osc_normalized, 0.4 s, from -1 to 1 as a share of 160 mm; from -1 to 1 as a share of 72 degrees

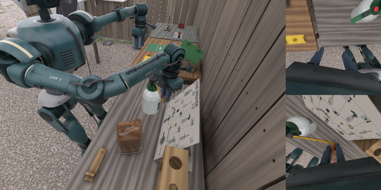R 588 -70 305, -1 -1 -100, 77 -64 0, 17. L 359 326 345, -2 1 -100, -30 -96 0, 59. Base. Camera 594 -553 746, -16 72 -68, 97 25 3

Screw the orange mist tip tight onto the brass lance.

[-0.004, 0.002, 0.002, -0.003, -0.007, -0.562, 1.00, 0.000, 0.000, 0.000, 0.000, 0.000, 0.000, -0.07, 0.000, 0.000, 0.000]
